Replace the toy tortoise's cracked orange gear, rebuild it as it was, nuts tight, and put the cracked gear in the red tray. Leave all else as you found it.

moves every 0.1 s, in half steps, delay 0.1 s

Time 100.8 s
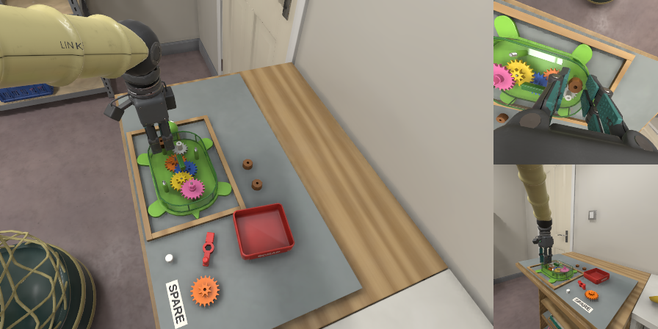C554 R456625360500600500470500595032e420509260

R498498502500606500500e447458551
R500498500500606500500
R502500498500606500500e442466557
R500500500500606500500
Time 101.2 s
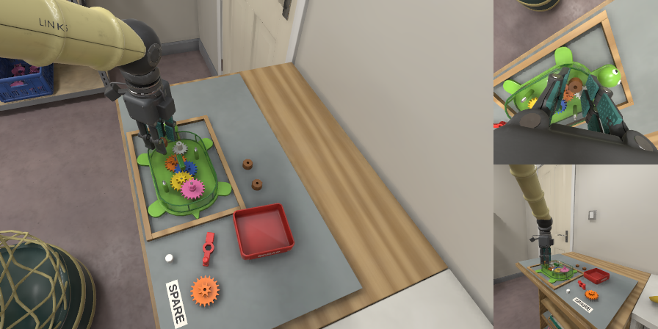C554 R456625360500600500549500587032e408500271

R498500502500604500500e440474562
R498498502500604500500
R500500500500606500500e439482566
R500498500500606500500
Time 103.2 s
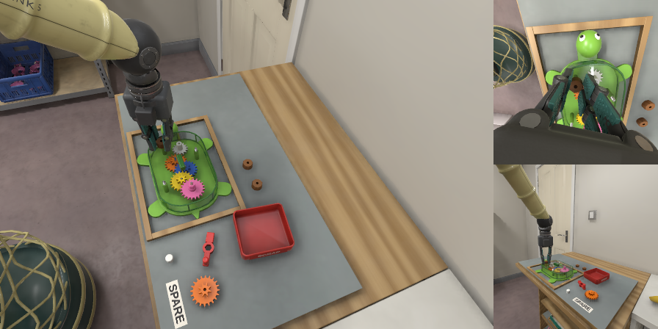C554 R456624360500600500599500511021e392494288

R500500500500394500500e565526432
R500500502500392500500
R500500502500394500500e562536436
R498500500500394500500
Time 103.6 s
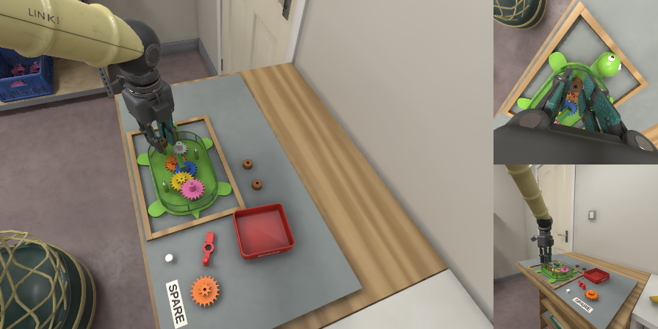C554 R456624360500600500560500580021e406499274

R498500500500394500500e560542443
R500500500500394500500
R500500502500394500500e553548453
R498500502498394500500
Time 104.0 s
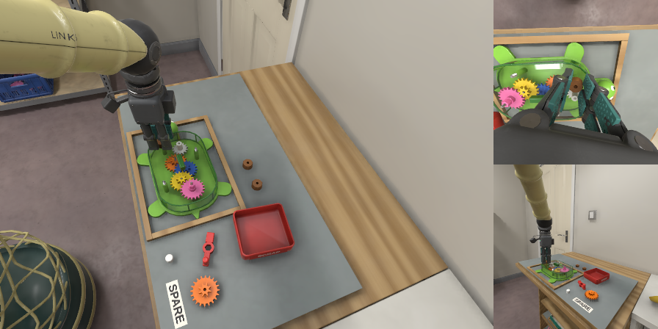C554 R456624360500600500484500599021e418508261

R500500500498394500500e548550462
R500500500500394500500
R500500500500394500500e541548470
R498500502500394500500
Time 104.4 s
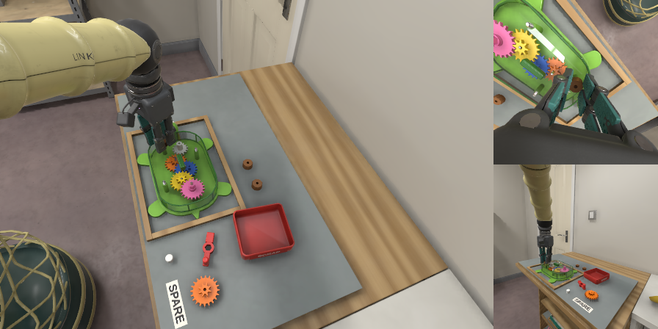C554 R456624360500600500418500557021e428518253

R498500502500394500500e535548475
R498500502500394498500
R500500502500394500500e528546481
R500500502500394500500
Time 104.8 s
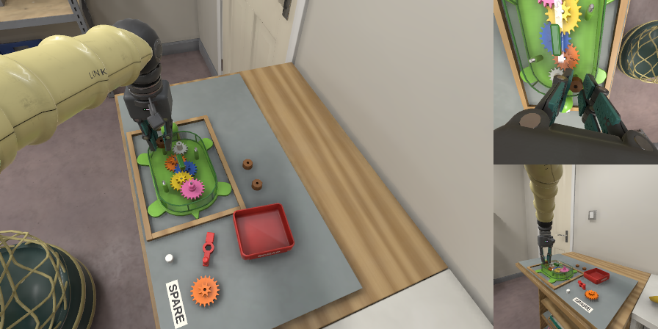C554 R456624360500600500402500480021e436528247

R498500500500394498500e526542482
R498500500500394498500
R500500502500394500500e521540488
R498500502500394500500
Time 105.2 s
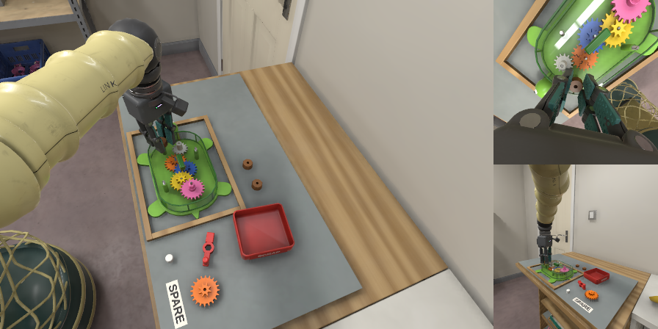C554 R456624360500600500447500415021e441537244

R498500500500394500500e519538490
R498500500500394500500
R498500500500394500500e517534494
R498500502500394498500
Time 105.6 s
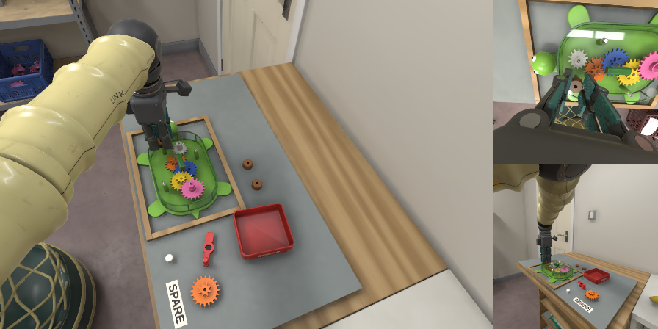C554 R456624360500600500524500403021e445545242

R500500502500394500500e513530495
R500500500498394500500e515536495
R500498500498418500500
R498492500500460500500
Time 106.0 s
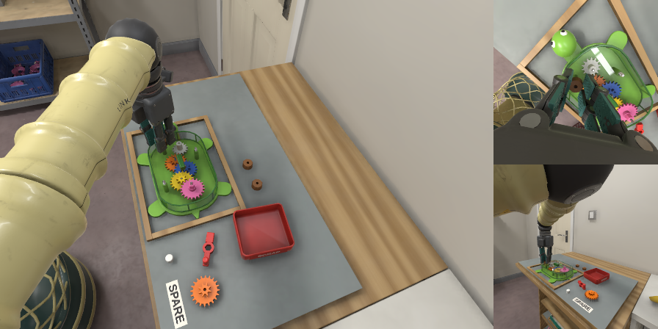C554 R456624360500600500587500450021e448552241

R498490502
hold
R500498500
hold
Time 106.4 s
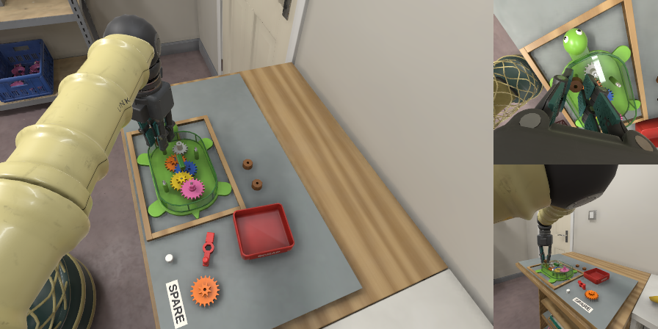C554 R456623360500600500594500466021e448553241

hold
hold
hold
R500492502
R502482502500504500500
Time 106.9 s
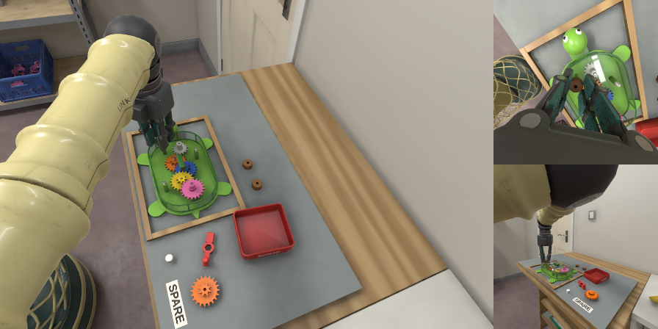C554 R456623360500600500594500466021e448553240

R514474503500530500500
R529474507500562500500e493482509
R549484511500582500500e494484516
R563496512500594500500e494484522
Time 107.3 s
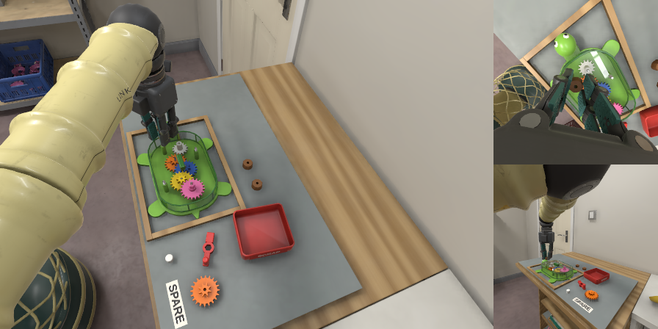C554 R458619361500600500587500451021e447549242

R567500513500598500500e494484525
R565498514500598498500e495484530
R565498514500598498500e495484530
R567500515500598498500e495486534
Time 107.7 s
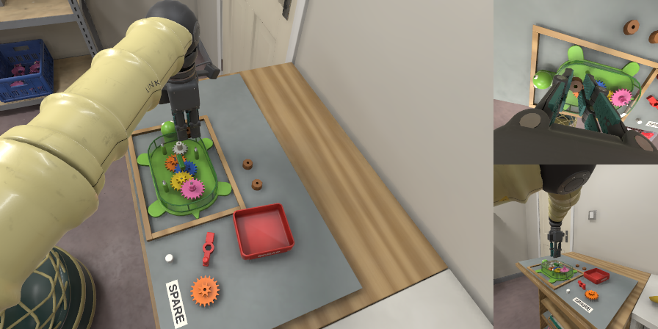C554 R474617364499600500526500403021e446546247

R567502513500600498500e495488536
R567504515500600498500e494490540
R565510514502598498500e496494542
R563518514500598498500e496498542
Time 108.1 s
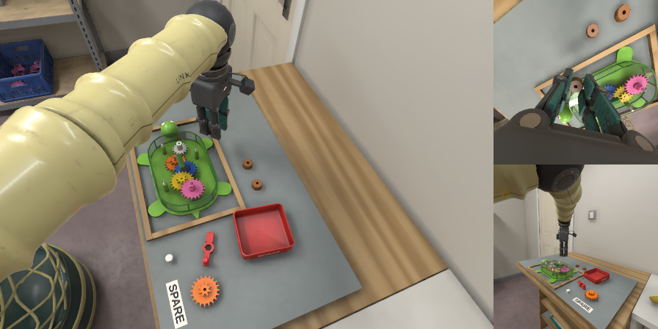C554 R489618367499600500452499412021e445544256

R555532511500598500500e498504540
R543546508500596500500e501506536
R528554505500584498500e501508526
R512554503500566498500e502508516
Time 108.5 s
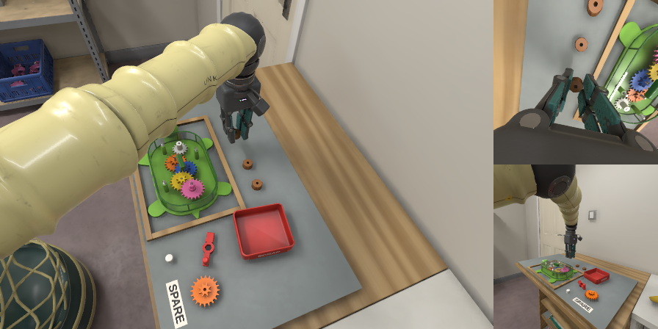C554 R501625369499600500405499467021e445545265

R504546502500536498500
R500534500
R498518500500502500500
hold
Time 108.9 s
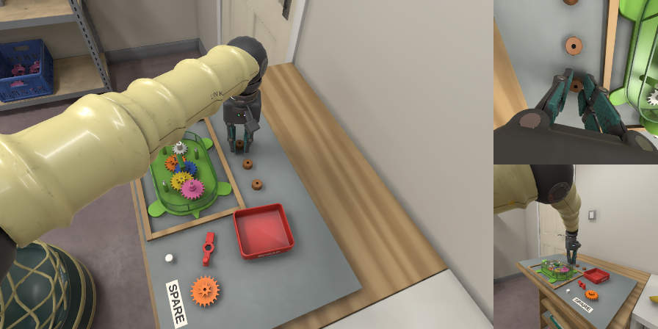C554 R502635370500600500400500498021e445547268

hold
hold
hold
R500500500500500500511
hold
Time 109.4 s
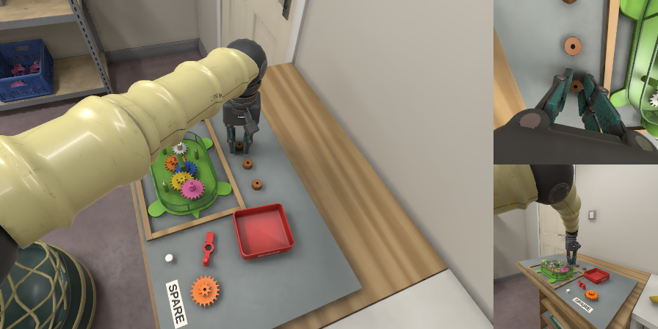C554 R502635369500600500400500498021e445547268

hold
hold
R498496500
R498482500
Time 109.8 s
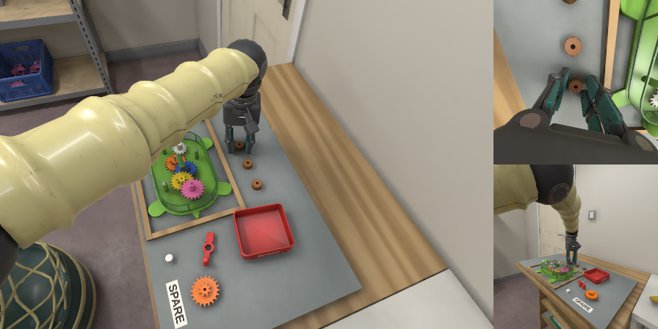C554 R502635369500600500400500498032e446547268

R500468500500504500500
R498458500502532500500
R492452497502562500500e482464498
R483448490500584500500e474454496
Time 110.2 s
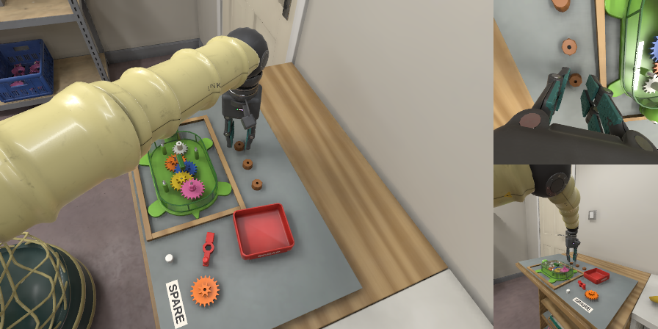C554 R502630369500600500400500509032e444543267

R473448483500594500497e467442491
R464456474500598500500e463436484
R457466470500600502500e460434480
R451478467500600502500e456434482
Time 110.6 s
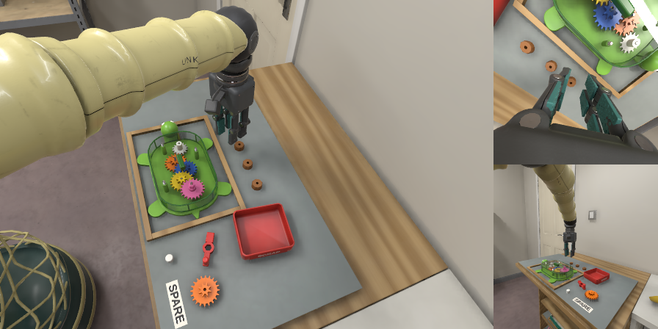C554 R496618365501600500435500576029e437531265

R449486465500600502500e451434483
R447492465500600502500e449436487
R449496463500600500497e446438493
R449498463500600500497e442438498
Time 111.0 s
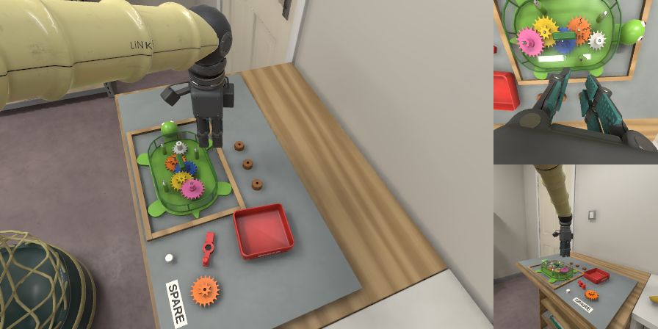C554 R485616357500600500505500600029e427517261

R447500465500598502500e437438506
R447500465500598502500e432440514
R451504465500596502500e432444520
R464514474500580502500e447460527
